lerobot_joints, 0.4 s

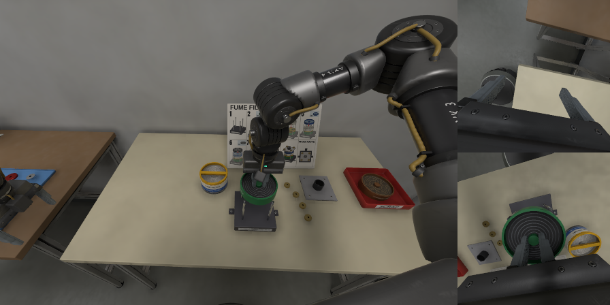R joints 111 28 -115 121 -68 8 17, 449 -197 1046, 0 -1 -100, 27 96 -1, 21. L joints 108 57 -122 96 -73 8 21, 501 470 1012, 0 0 -100, 96 -28 0, 110. Torso joints 820. Base. Camera 130 -19 1520, 70 -17 -69, -24 -97 0
{"right_j1.pos": 110.6, "right_j2.pos": 27.7, "right_j3.pos": -115.4, "right_j4.pos": 121.4, "right_j5.pos": -67.8, "right_j6.pos": 7.8, "right_j7.pos": 16.9, "right_grip.pos": 19, "left_j1.pos": 108.4, "left_j2.pos": 56.7, "left_j3.pos": -122.1, "left_j4.pos": 95.7, "left_j5.pos": -72.5, "left_j6.pos": 8.1, "left_j7.pos": 21.0, "left_grip.pos": 100, "t1.pos": 819.9, "forward.pos": 0.0, "left.pos": 0.0, "turn_left.pos": 0.0}

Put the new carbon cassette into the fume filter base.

{"right_j1.pos": 108.0, "right_j2.pos": 27.5, "right_j3.pos": -116.2, "right_j4.pos": 120.9, "right_j5.pos": -67.2, "right_j6.pos": 5.0, "right_j7.pos": 16.4, "right_grip.pos": 11, "left_j1.pos": 108.4, "left_j2.pos": 56.8, "left_j3.pos": -122.1, "left_j4.pos": 95.7, "left_j5.pos": -72.5, "left_j6.pos": 8.1, "left_j7.pos": 21.0, "left_grip.pos": 100, "t1.pos": 820.0, "forward.pos": 0.0, "left.pos": 0.0, "turn_left.pos": 0.0}
